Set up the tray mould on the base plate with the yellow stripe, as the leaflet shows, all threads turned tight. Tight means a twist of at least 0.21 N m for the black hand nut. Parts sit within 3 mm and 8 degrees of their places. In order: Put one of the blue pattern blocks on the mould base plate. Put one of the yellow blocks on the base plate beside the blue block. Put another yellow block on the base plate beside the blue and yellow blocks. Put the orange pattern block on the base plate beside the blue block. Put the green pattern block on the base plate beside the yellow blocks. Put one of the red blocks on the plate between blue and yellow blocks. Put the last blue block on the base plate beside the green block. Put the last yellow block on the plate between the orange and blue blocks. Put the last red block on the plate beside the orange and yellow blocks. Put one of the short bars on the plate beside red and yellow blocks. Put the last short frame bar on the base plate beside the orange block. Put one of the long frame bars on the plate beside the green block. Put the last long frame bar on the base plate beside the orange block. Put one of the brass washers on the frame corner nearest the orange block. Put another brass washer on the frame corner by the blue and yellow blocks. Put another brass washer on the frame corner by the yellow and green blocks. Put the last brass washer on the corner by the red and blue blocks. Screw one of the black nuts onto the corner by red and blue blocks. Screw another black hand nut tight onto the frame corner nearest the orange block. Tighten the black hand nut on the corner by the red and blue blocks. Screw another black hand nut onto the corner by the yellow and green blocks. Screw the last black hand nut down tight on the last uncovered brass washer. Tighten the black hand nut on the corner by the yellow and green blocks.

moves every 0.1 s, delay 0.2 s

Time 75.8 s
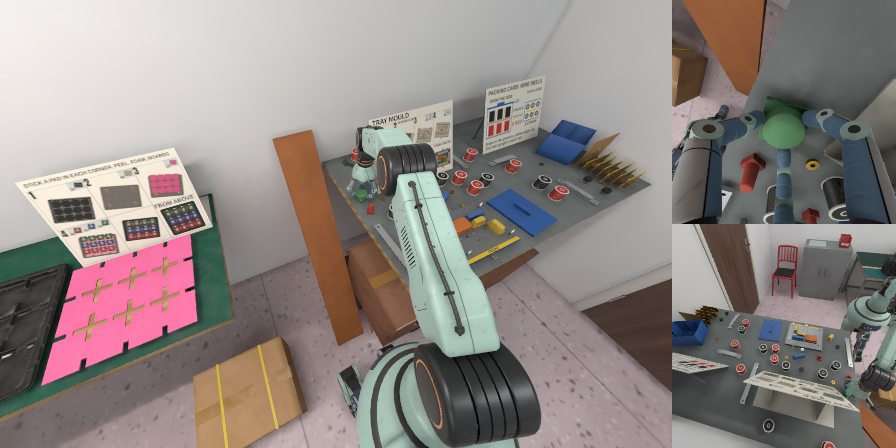C553 R526667423500600500592500540050t500467646i528516647m471517646e533574342 E475552

Rt500504498i495497497m505497498
Rt500508497i490494496m509495497
Rt500511496i486492494m513493495
Ri487492495
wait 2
R500490499
R501479497
R505469489500501500500
R510465480500502500500
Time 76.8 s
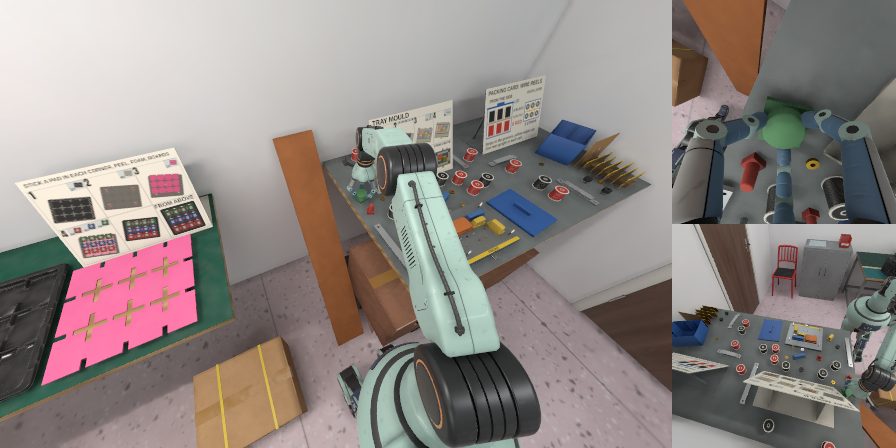C553 R526666423500600500592500540044t500471646i526515646m473515646e533573341 E475552

R519464473500502500500
R529467466499503500500
R537473464499503500500
R541479465499503500500
R544484466499503500500
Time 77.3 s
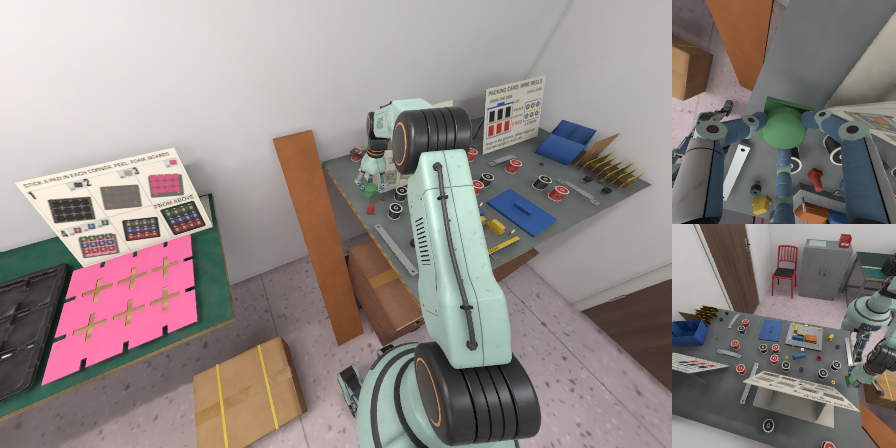C553 R534648411500600500593500537044t500471646i526515646m473515646e537550331 E475552

R548487467499503500500
R549491470499503500500
R550493471499503499500
R550496473499503499500
R553497475
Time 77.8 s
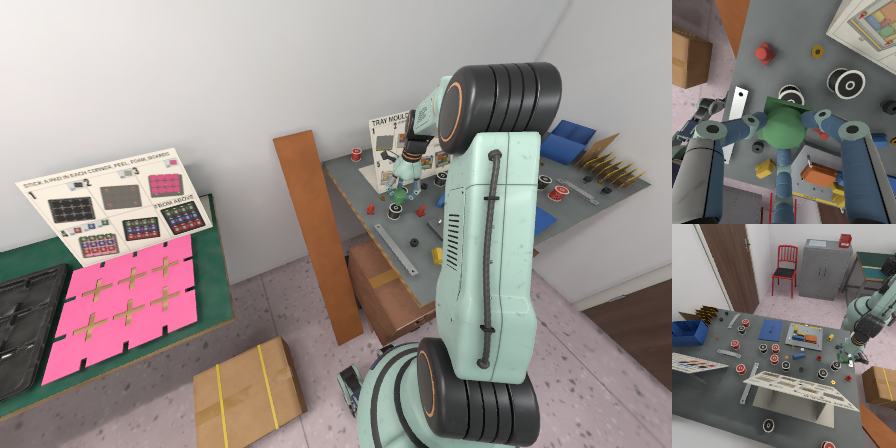C553 R559640393499600500595501531044t500471646i526515646m473515646e547533318 E475552

R553499477499502500500
R554501478500503500500
R554503481500503499500
R555504483499503499500
R556507485499503500500
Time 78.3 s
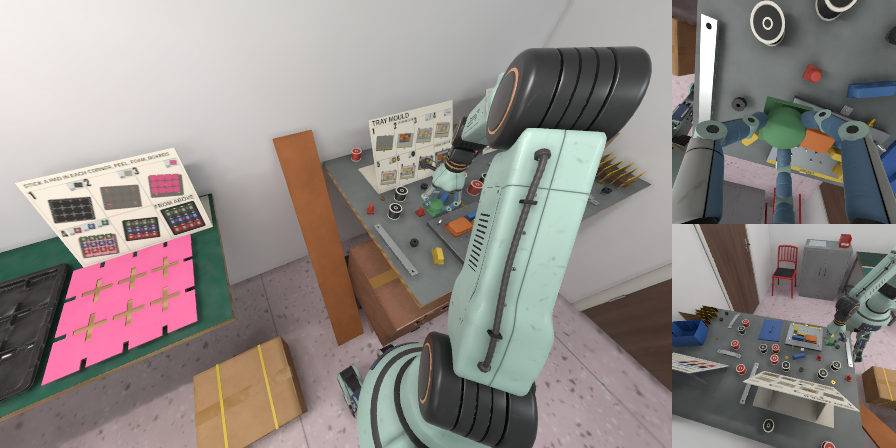C553 R587639379499600500596501527044t500471646i526515646m473515646e559528312 E475552

R555508488500503500500
R556511490500503499500
R555513493500503499500
R549516498500503499500
R542518502500503499500
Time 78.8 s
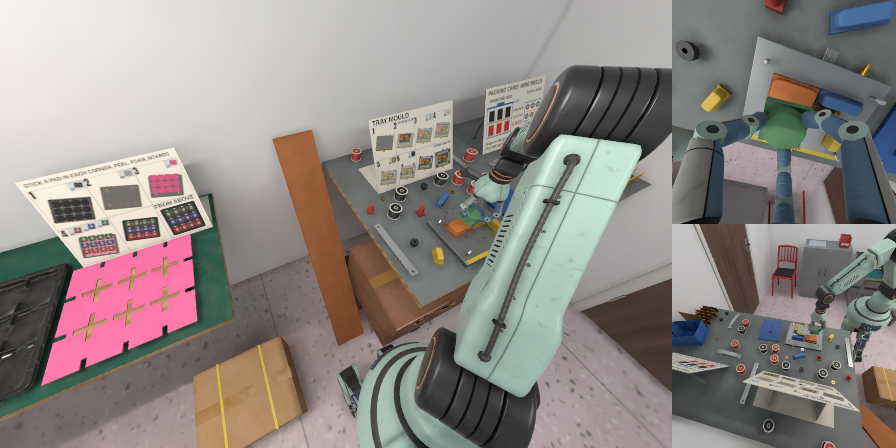C553 R618643371499600500598501521044t500471646i526515646m473515646e574533312 E475552

R529518505
R516515505500501499500
R507508503
hold
hold
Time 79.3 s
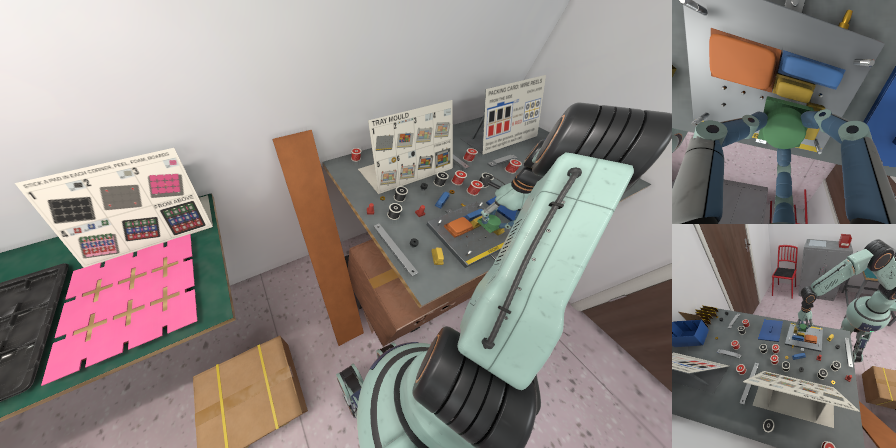C553 R637652371499600499598501517044t500471646i526515646m473515646e586545316 E475552

R499500500
hold
hold
hold
R500501499501500500500
R500503498
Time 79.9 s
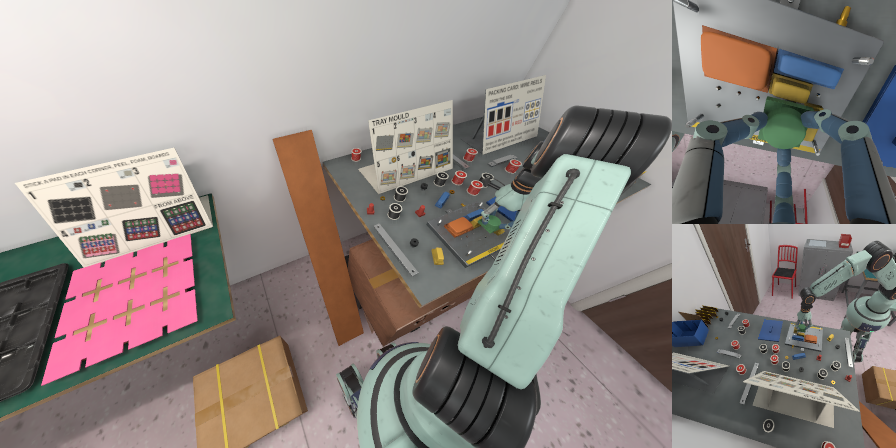C553 R638652371500600499599500517044t500471646i526515646m473515646e587546316 E475552

R500504497
R500504497501501500500
R500504497
R500504497
R501505498
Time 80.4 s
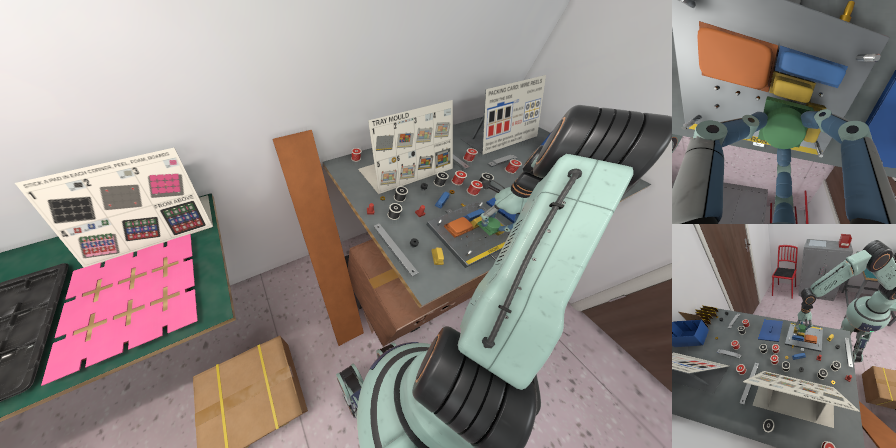C553 R638654370500600501599500516044t500471646i526515646m473515646e587545316 E475552

R501505499
R500505500
R499506500
R499506500
R500505500
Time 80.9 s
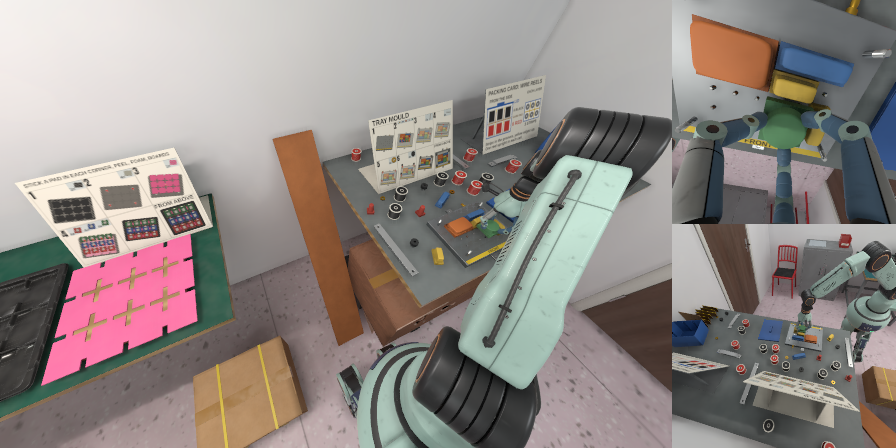C553 R638657370500600501599500516044t500471646i526515646m473515646e588546316 E475552

R500505500
R501504501
R501504501
R500504501
R500505501
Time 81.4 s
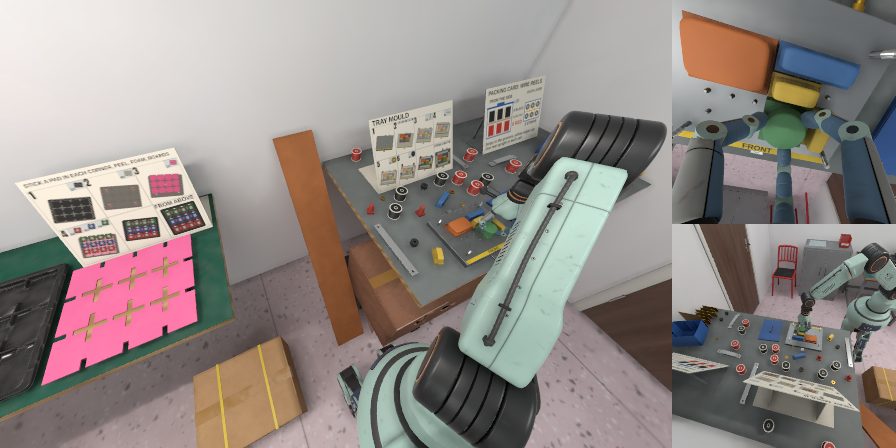C553 R638660370500600501599500516044t500471646i526515646m473515646e588548317 E475552

R500505500
hold
R500501500
hold
hold
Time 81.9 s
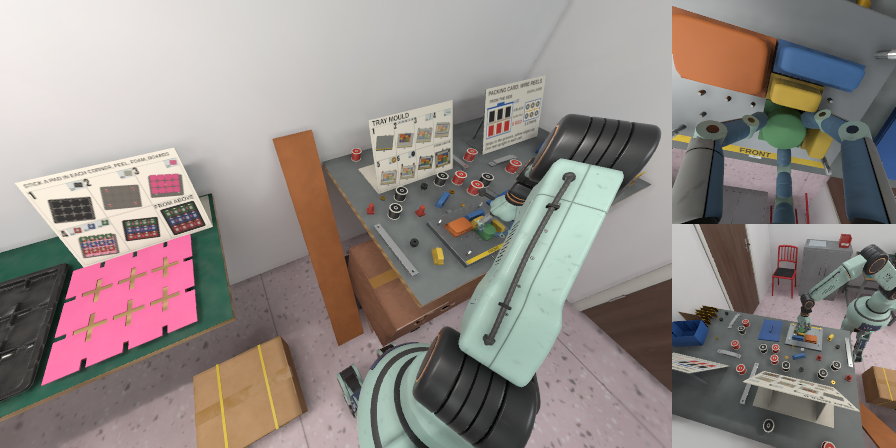C553 R638662370500600501599500516044t500471646i526515646m473515646e589549318 E475552

Rt500507498i490495497m510495497
Rt500502499i497498499m503498499
Rt500499500i501500500m499501500
Rt500497500i503501500m497502500
Rt500496500i504502500m496502500
Ri503502500
Rt500497500m499501500
Ri501501500m499500500
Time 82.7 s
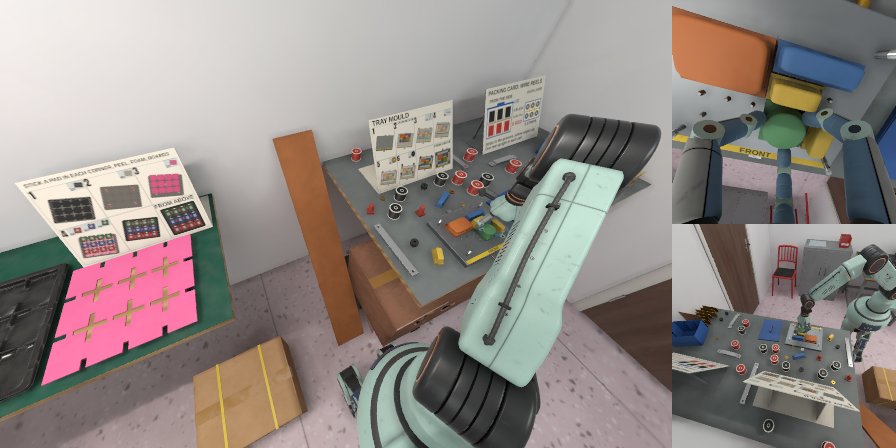C553 R638662370500600501599500516051t500467646i529516647m471517646e589549318 E475552

hold
Rt500499500
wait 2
R500490500
R497480501
R480479506500499500500
R460483512500498500500
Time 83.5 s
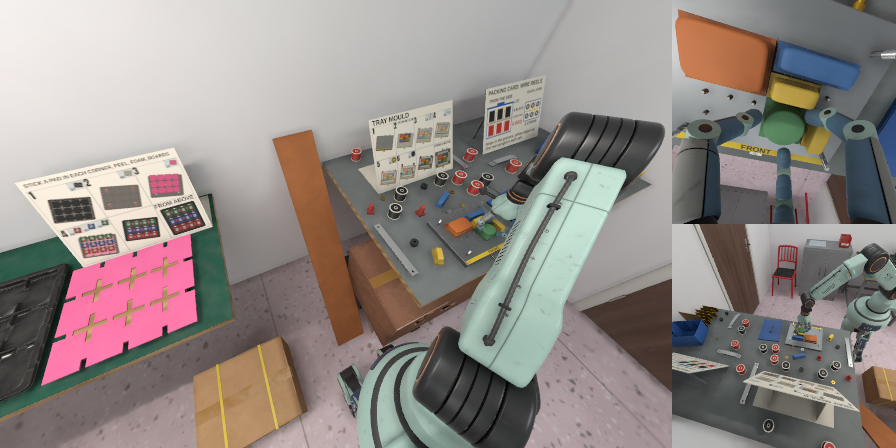C553 R638660370500600501599500516056t500464646i531518647m469518646e589548317 E475552

R447488515500498500500
R443492516500498500500
R441494517499498501500
R441496517
R441497517500499500500
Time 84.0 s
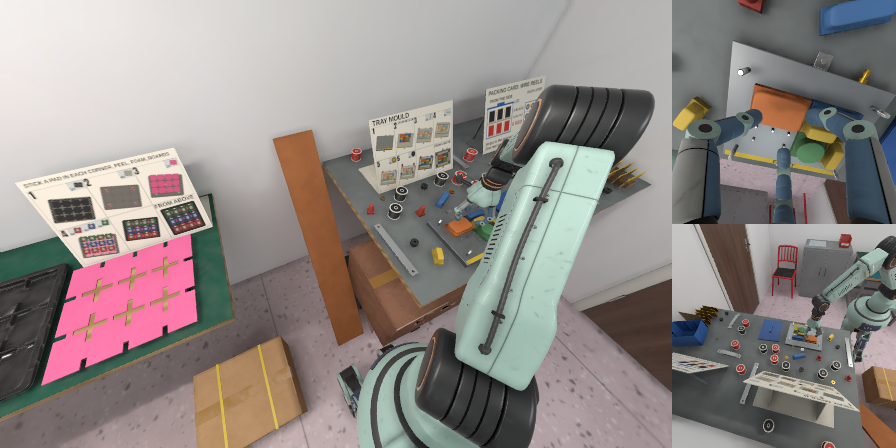C553 R614652377501600501598499520056t500464646i531518647m469518646e575539317 E475552

R441497518500498500500
R442498517
R442499517500499501500
R442499517500498501500
R442500517500498501500
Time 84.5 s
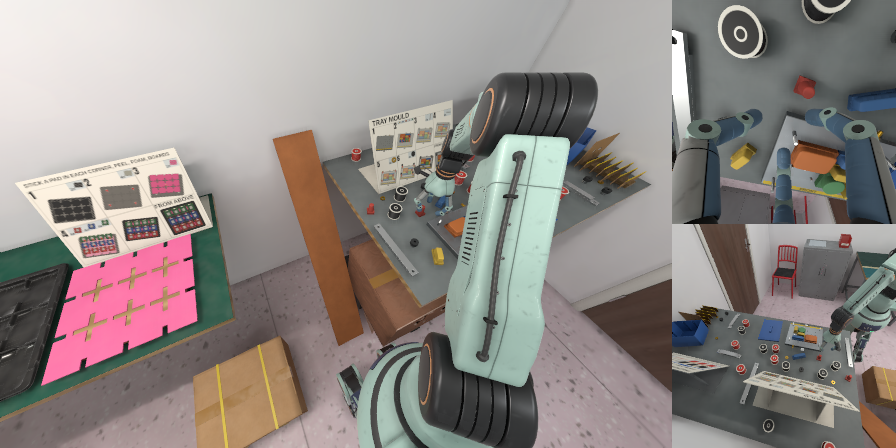C553 R581650387501600501598499522056t500464646i531518647m469518646e559536320 E475552

R440501518500498500500
R441502517500498500500
R446504516
R452506514500499501500
R464508510500498501500
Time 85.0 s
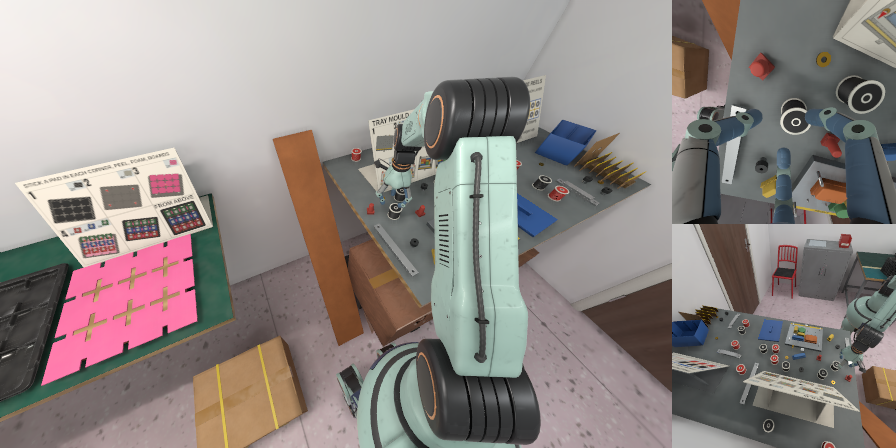C553 R549651397501600500597499526056t500464646i531518647m469518646e544539324 E475552

R476509507
R488506504
hold
hold
hold
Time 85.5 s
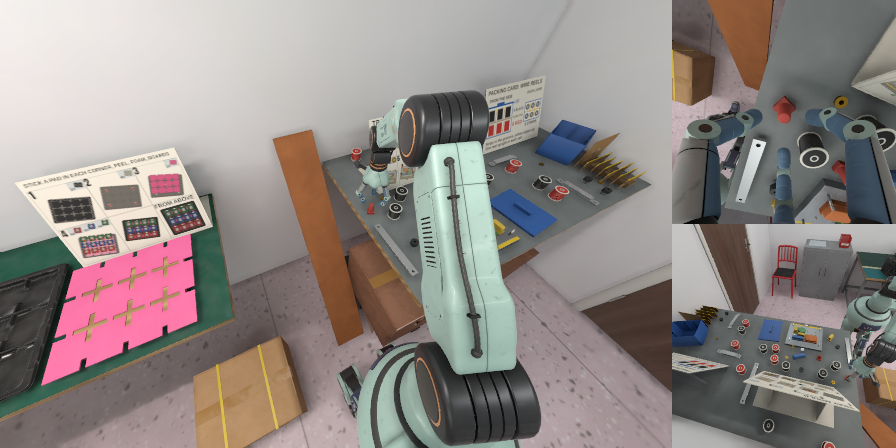C553 R534654401500600500596500527056t500464646i531518647m469518646e537545328 E475552

hold
R500505501500501500500t500511500i490494500m510495500
R500511501500502500500
R500515501t500511500i490494500m510495500
R500516500500501500500t500503499i496498498m504498499
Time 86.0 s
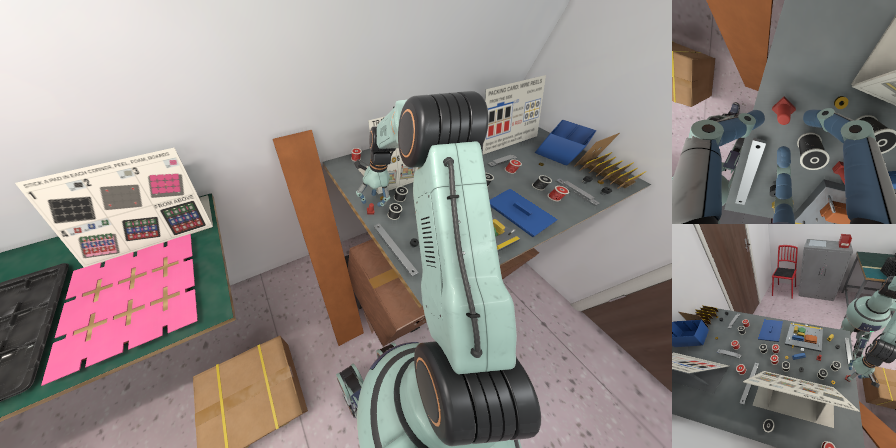C553 R534656402500600500597500526045t500470646i527515647m473515646e537545328 E475552

R500513500t500503500i498499500m503498500
R500509500t500503500i496498499m503498499
R500505500t500501501i499500501m501499501
Rt500502499i496498499m504498499
Rt500499500i501500500m499500500
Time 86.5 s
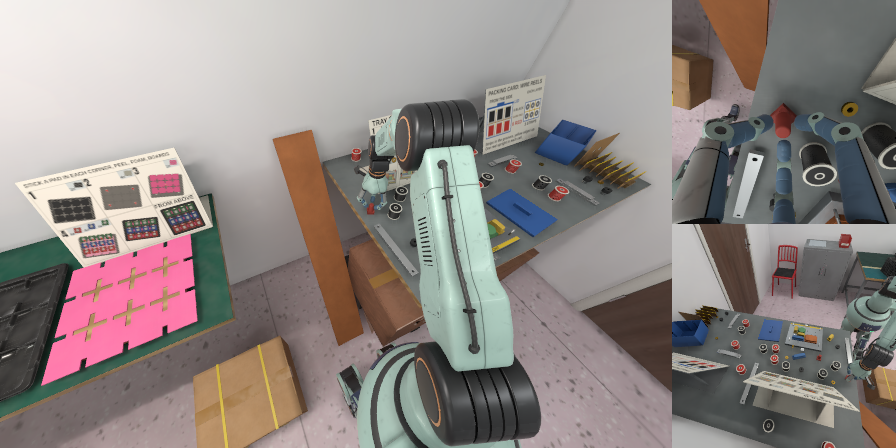C553 R534662402500600500597500525028t500478646i519511646m481511646e536549331 E475552

hold
Rt500499501i502501501m498501501
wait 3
Rt500506500i495497500m505497500
Rt500504499i498499499m502499499
Rt500505498i493496497m507496497
Rt500505500i496498500m504498500
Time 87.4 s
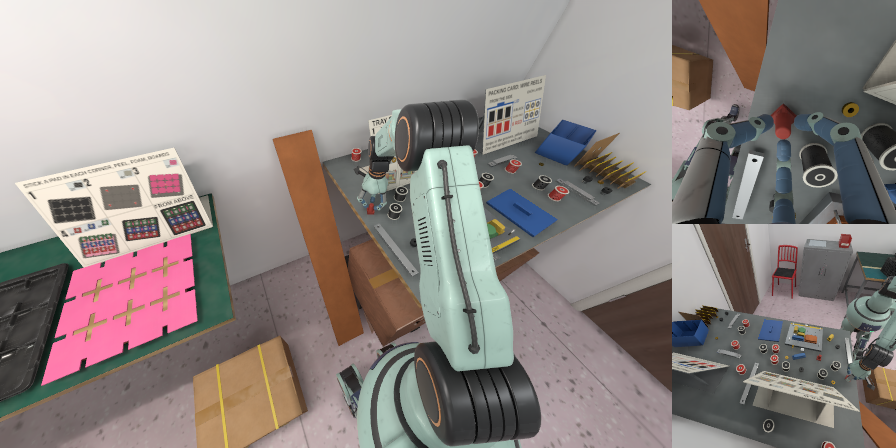C553 R534663402500600500597500525027t500479647i519511647m481511647e536549331 E475552

Rt500503501
Rt500498501i498499501m497502501
Ri496498500
Rt500503499i498499499m503498499
Rt500508497i494496496m509494496
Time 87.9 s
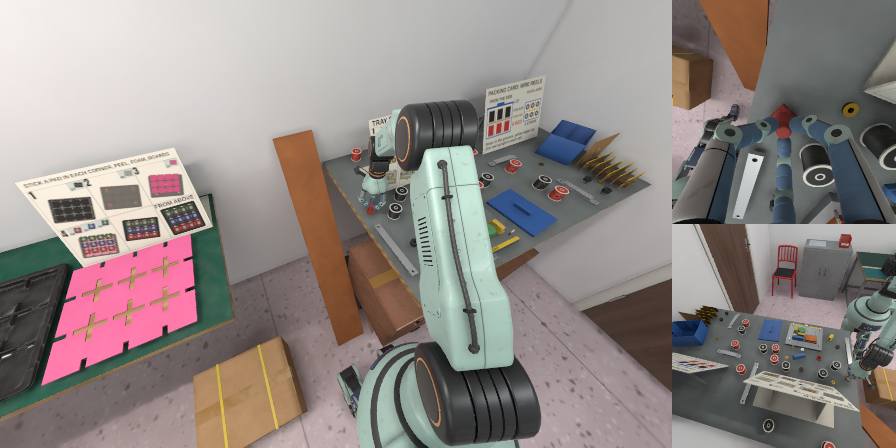C553 R534662402500600500597500525017t500484647i514508647m485509647e536549331 E475552

Rt500511496i490494494m514492494
Rt500510496i489494494
hold
hold
R500490500m512492493
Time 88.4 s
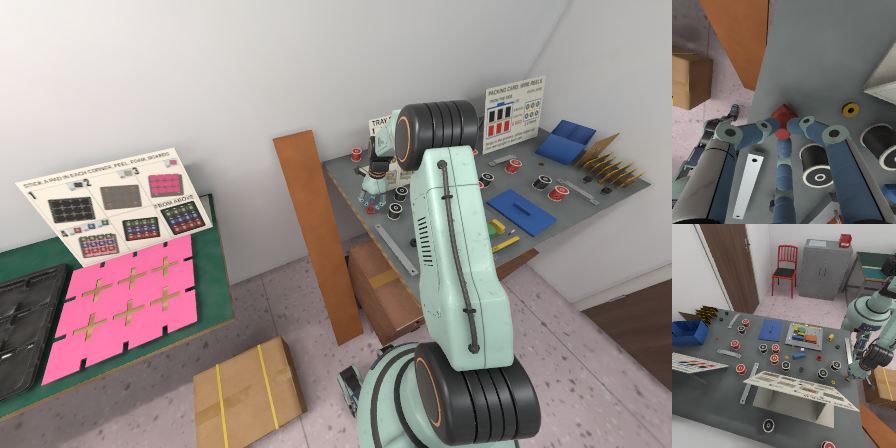C553 R534663402500600500597500525013t500485646i511506645m486509646e536549331 E475552

R501479500500501500500
R508468498500504500500
R518461497500508500500
R531459496500512500500
R541463495499514500500
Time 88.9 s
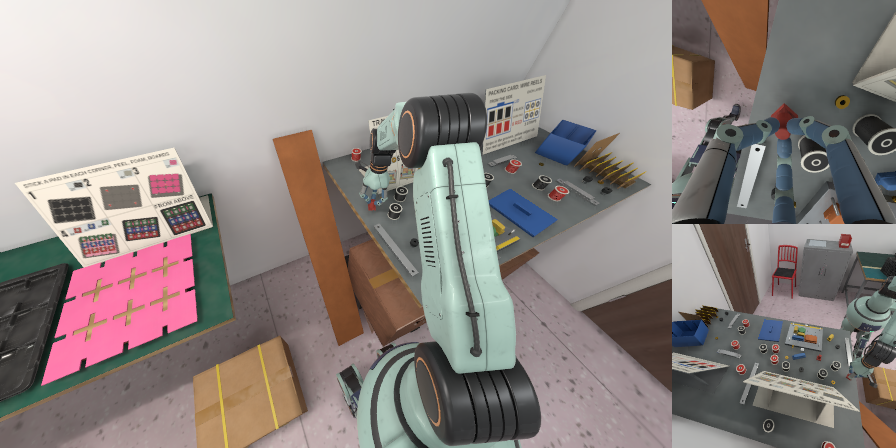C553 R536654401500600500597500523013t500485646i511506645m486509646e537545328 E475552

R548470493499515500500
R552476493500515499500
R554481493500515499500
R556485492499514500500
R557488492499514500500
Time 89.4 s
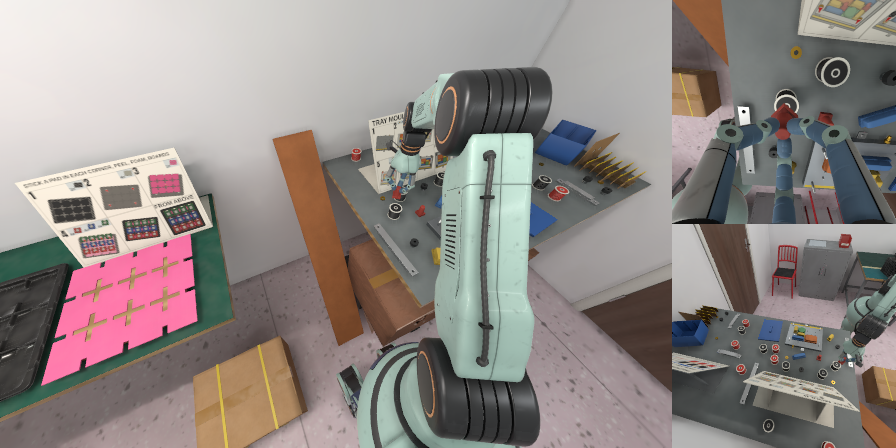C553 R558636398500600501600500497013t500485646i511506645m486509646e547535320 E475552

R557491492500514499500
R559494493500514499500t500510495i490496494
R558497492500514499500
R557500493500514499500
R557503493500514499500
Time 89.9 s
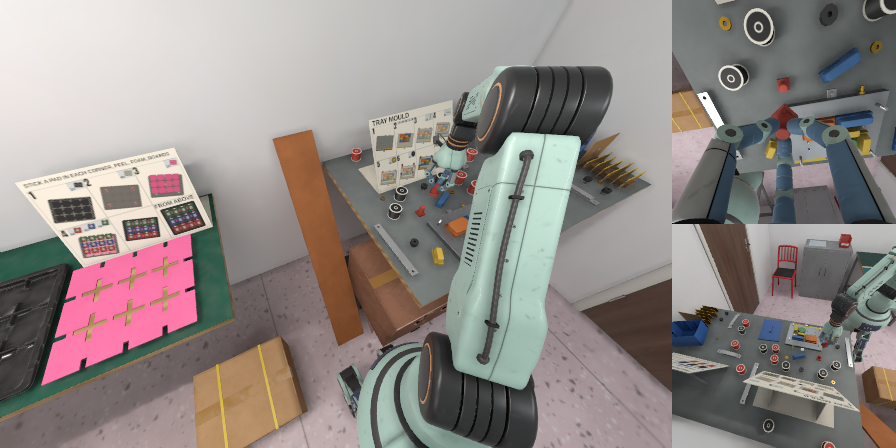C553 R587630394500600500596500473013t500485646i511506645m486509646e561535318 E475552

R557506492500515500500
R557509492500515500500
R555514492500515499500
R552519493500516499500
R545525494500516499500
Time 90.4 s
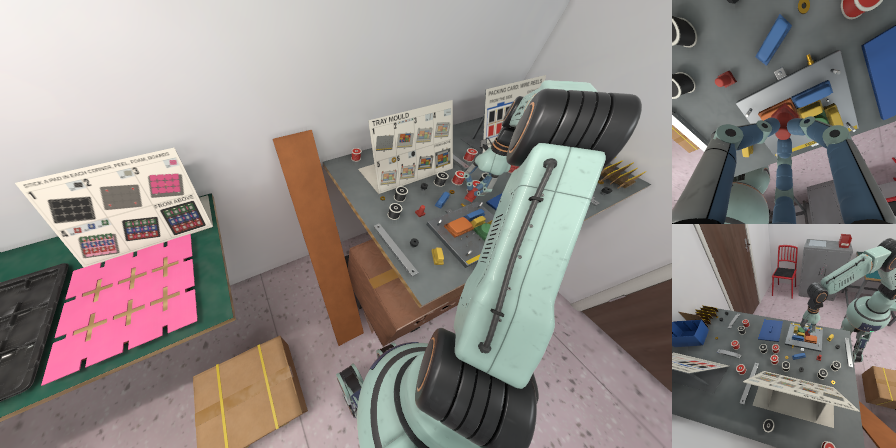C553 R622632389500600500583500445013t500486646i511507645m486509646e577542319 E475552

R536529495500515499500
R522527497500510499500i491496496m513492493
R510521499501505499500
R503512500
hold
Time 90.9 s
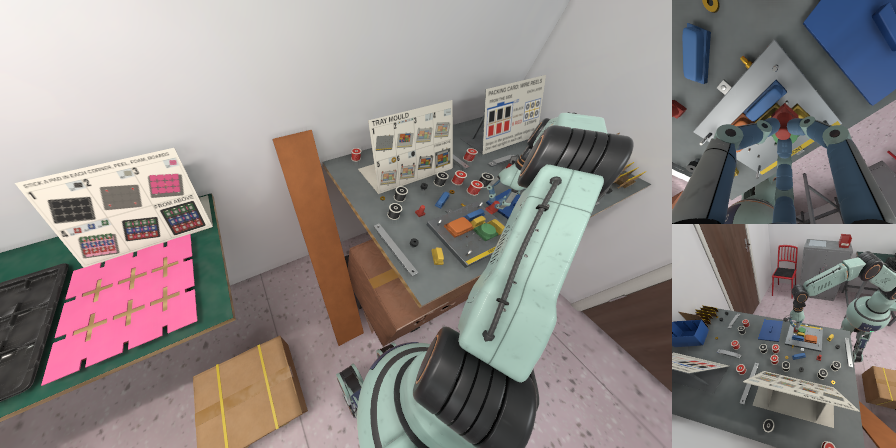C553 R642644385500600499567500425013t500486646i511507645m486509646e590556322 E475552

hold
hold
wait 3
R500501500
R500504500500500501500
R500506500500501502500
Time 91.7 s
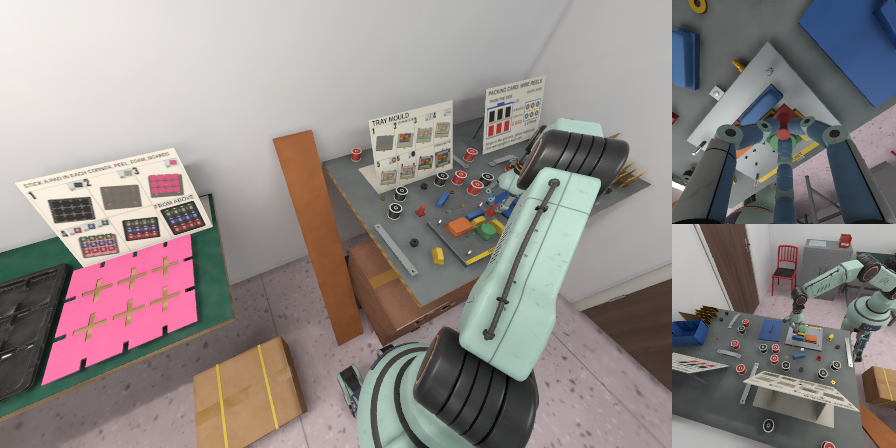C553 R644648385501600500565500424013t500486646i511507646m486509646e591557322 E475552

R501506500
R501505500500500501500
R501505500500500501500
R501505500
R500506500
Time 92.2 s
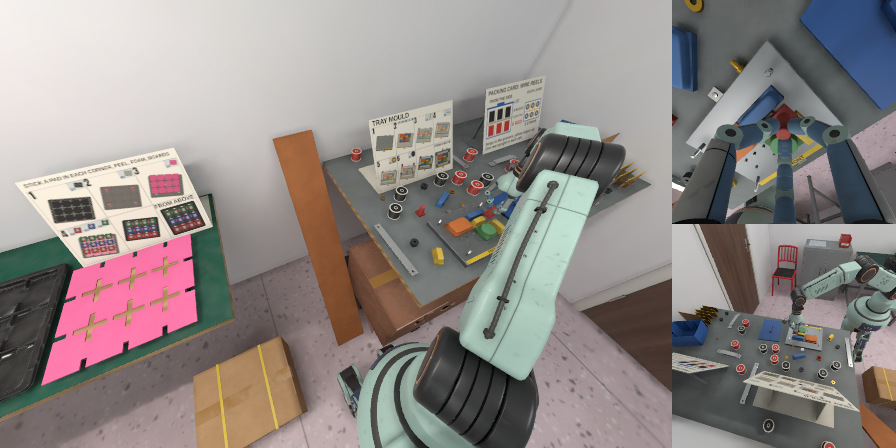C553 R644651385498600500564501423013t500486646i511507646m486509646e592559322 E475552

R500506500
R500505500
R500505500
R499505499
R499505499
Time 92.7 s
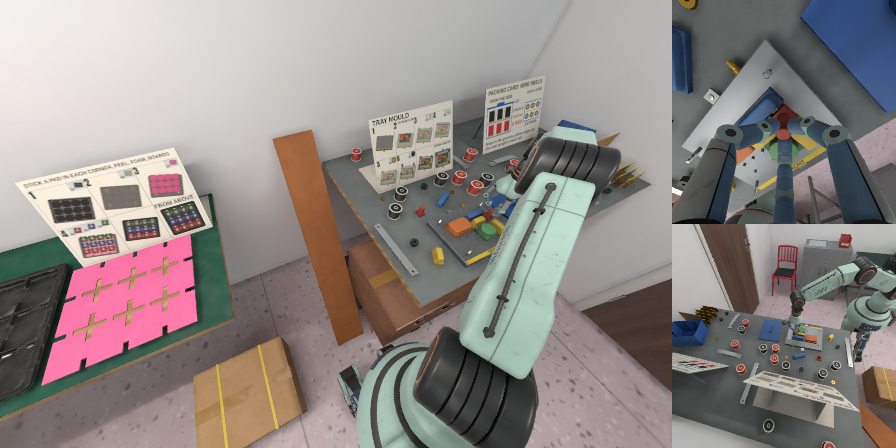C553 R644654385498600500564501423013t500486646i511507646m486509646e593561323 E475552

R499504500
R500504500t501509496i490496495
R500504500
R500504500
hold
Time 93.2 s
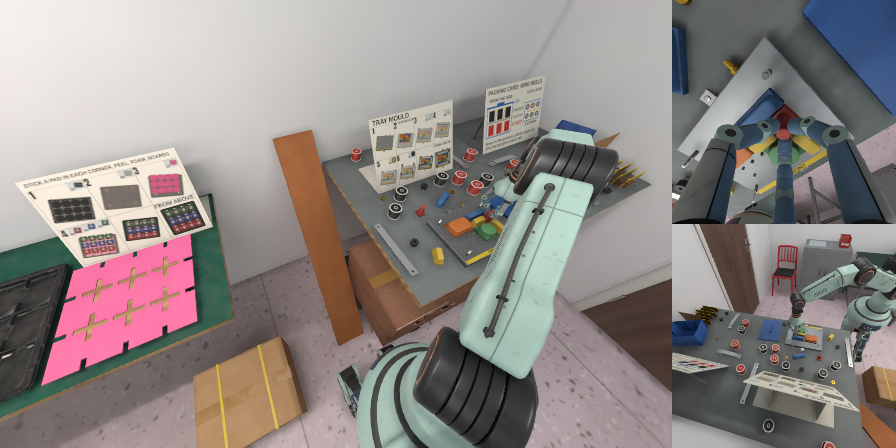C553 R644656385498600500564501423013t500486646i511507646m486509646e593562323 E475552

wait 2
Rt501505498i495498498m507495497
Rt500500499i499500500m501500500
Rt500498500i502501500m498501500
Rt500496500i503502500m497502500
Rt500497500
hold
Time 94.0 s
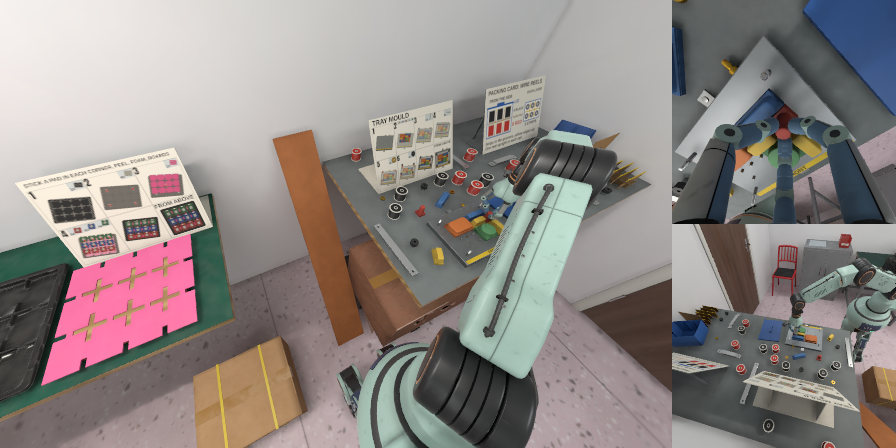C553 R644657385498600500564501423015t500485646i512507646m485510647e593562323 E475552

Rt500499500i502501500m500499500
Rt500499500i502501500
Rt500499500i502501500m500499500
Rt500499500
hold
Ri501500501
hold
R500495500
R500486500
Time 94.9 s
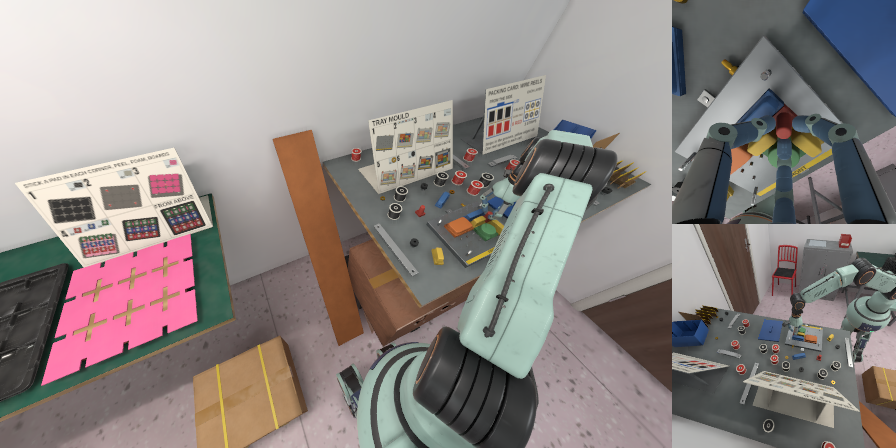C553 R644657385498600500564501423024t500480646i517510647m483510647e593562323 E475552

R500476500
R500468500
R500468500
R500474500
R500483500
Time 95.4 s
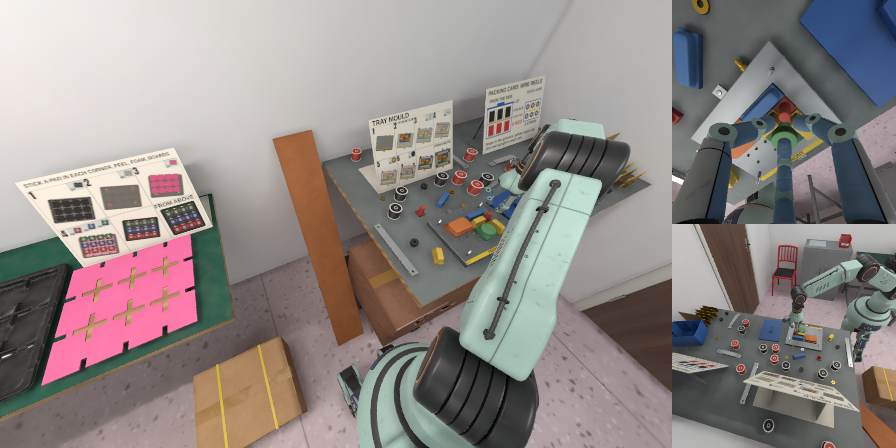C553 R644646385498600500564502423024t500480646i517510647m483510647e592558322 E475552

hold
hold
hold
B499499500
B498497500
R501500500 B496493500
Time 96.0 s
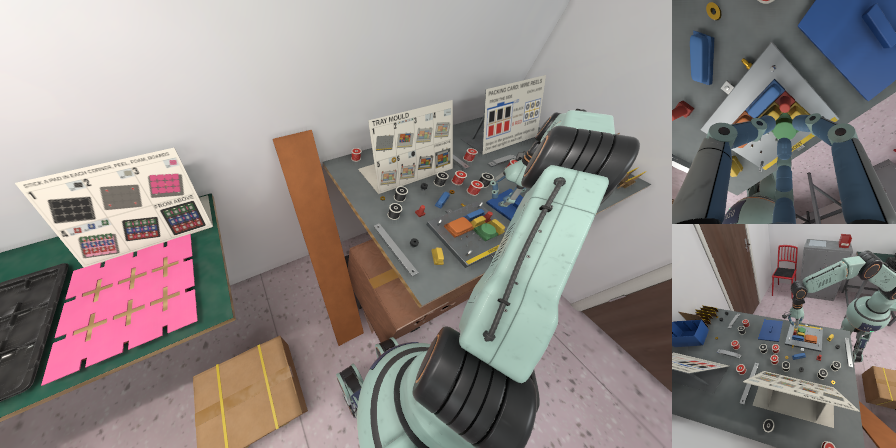C553 R644640385498600500564501423024t500480646i517510647m483510647e591555321 E475552

B493489500
B490486501
B488483501
B485480501
B483477500
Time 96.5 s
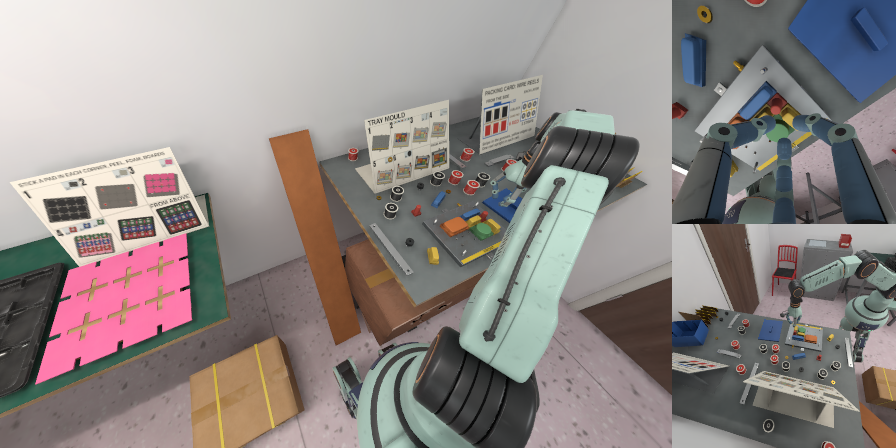C553 R644640385498600500564501423024t500480646i517510647m483510647e591555320 E475552

B482474500
B481471501
B479469501
B477467501
B476465501
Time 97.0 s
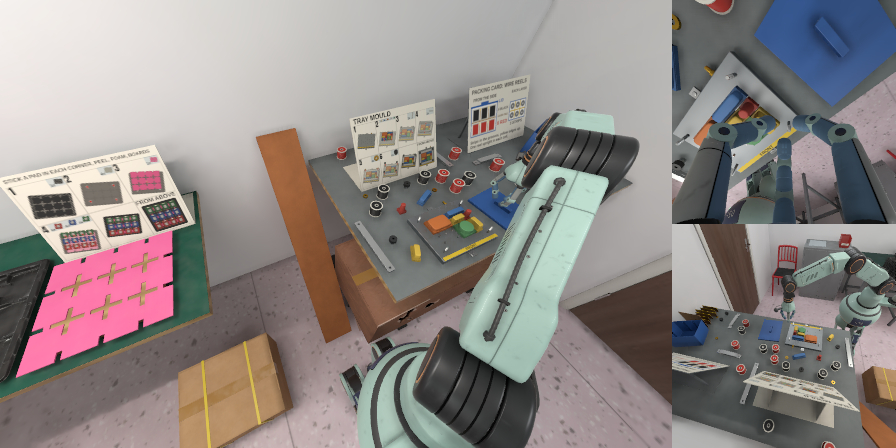C553 R644640385498600500564501423024t500480646i517510647m483510647e591555321 E475552

B475464501
B474463501
B474462501
B474462501
B473462502
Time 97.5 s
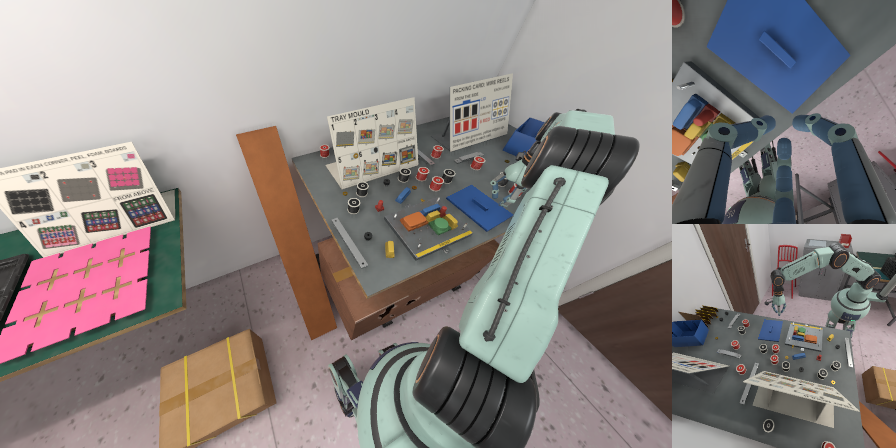C553 R644640385498600500564501423024t500480646i517510647m483510647e591555320 E475552

B474463502
B473462501
B475463501
B475464501
B476466501
